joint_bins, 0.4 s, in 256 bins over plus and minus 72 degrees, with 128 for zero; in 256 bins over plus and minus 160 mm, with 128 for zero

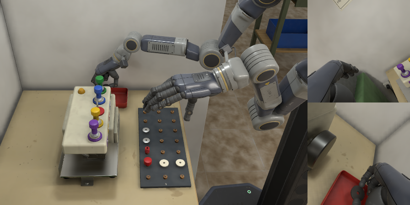R joints 19 31 -3 59 7 -54 -10, 615 -343 832, -1 0 -100, 99 -15 -1, 14, tips 17 26 107, 18 67 108, 7 45 62, -10 42 56, -22 42 51. L joints -55 29 60 136 -9 -84 -22, 467 191 1138, 47 0 -88, -88 -1 -47, 96, tips 15 12 123, 21 -106 124, 4 -106 125, -13 -107 122, -28 -104 102. Torso joints 667. Base. Camera 610 819 1661, -13 -78 -62, -99 14 4

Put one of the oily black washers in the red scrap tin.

128 128 128 124 127 132 129 0 128 128 128 128 128 128 128 128 128 128 128 128 128 128 128 128 128 128 128 128 128 128 255 128 128 128 128 128 128 128 128 128 128 128 128 128 128 128 128 128 128 128
